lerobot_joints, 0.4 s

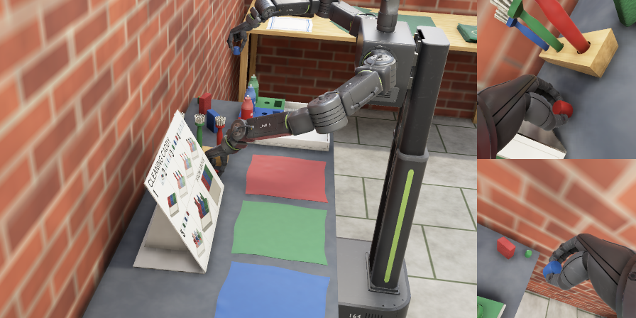R joints 100 61 -96 100 -109 61 -123, 596 -276 235, 4 17 -99, 99 -16 1, 19, tips 11 22 104, 20 52 106, 5 55 105, -8 36 47, -18 35 42. L joints 80 64 -108 92 58 -30 27, 564 353 23, 4 14 -99, -95 32 0, 21, tips 13 -22 104, 20 -55 105, 5 -55 105, -8 -35 47, -18 -35 43. Torso joints 759. Base. Camera 292 1920 996, 11 -86 -50, -99 -15 4
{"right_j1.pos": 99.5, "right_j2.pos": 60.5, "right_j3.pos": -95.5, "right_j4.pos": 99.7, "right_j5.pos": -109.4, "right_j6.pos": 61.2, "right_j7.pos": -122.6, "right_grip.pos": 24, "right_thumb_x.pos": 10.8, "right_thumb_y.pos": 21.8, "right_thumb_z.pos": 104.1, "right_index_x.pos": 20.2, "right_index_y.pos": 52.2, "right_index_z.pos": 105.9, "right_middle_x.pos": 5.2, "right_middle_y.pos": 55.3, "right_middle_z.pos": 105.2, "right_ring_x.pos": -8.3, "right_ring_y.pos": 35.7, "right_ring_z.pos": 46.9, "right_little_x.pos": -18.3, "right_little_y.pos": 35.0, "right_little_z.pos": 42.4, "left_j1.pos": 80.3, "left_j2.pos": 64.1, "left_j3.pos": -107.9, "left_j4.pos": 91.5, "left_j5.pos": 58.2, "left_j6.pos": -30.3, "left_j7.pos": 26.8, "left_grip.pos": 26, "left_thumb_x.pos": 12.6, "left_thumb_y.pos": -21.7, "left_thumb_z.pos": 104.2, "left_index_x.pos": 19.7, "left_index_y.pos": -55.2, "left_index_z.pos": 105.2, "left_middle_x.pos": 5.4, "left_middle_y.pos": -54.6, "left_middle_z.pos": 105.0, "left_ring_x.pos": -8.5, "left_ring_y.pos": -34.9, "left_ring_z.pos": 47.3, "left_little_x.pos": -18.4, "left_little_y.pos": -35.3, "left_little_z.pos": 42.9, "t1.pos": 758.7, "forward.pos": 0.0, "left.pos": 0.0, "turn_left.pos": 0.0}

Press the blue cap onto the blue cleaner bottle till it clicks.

{"right_j1.pos": 100.5, "right_j2.pos": 56.1, "right_j3.pos": -95.5, "right_j4.pos": 109.8, "right_j5.pos": -114.4, "right_j6.pos": 67.1, "right_j7.pos": -108.1, "right_grip.pos": 6, "right_thumb_x.pos": 15.5, "right_thumb_y.pos": 50.9, "right_thumb_z.pos": 92.1, "right_index_x.pos": 17.5, "right_index_y.pos": 36.7, "right_index_z.pos": 99.7, "right_middle_x.pos": 4.6, "right_middle_y.pos": 41.7, "right_middle_z.pos": 99.3, "right_ring_x.pos": -8.4, "right_ring_y.pos": 35.9, "right_ring_z.pos": 46.9, "right_little_x.pos": -17.7, "right_little_y.pos": 34.3, "right_little_z.pos": 42.8, "left_j1.pos": 80.4, "left_j2.pos": 64.1, "left_j3.pos": -107.9, "left_j4.pos": 91.6, "left_j5.pos": 58.3, "left_j6.pos": -30.4, "left_j7.pos": 26.7, "left_grip.pos": 6, "left_thumb_x.pos": 14.2, "left_thumb_y.pos": -43.0, "left_thumb_z.pos": 97.1, "left_index_x.pos": 18.0, "left_index_y.pos": -43.1, "left_index_z.pos": 101.3, "left_middle_x.pos": 4.8, "left_middle_y.pos": -44.0, "left_middle_z.pos": 100.8, "left_ring_x.pos": -8.8, "left_ring_y.pos": -34.3, "left_ring_z.pos": 48.1, "left_little_x.pos": -18.1, "left_little_y.pos": -35.3, "left_little_z.pos": 42.8, "t1.pos": 757.8, "forward.pos": 0.1, "left.pos": -0.1, "turn_left.pos": 0.0}
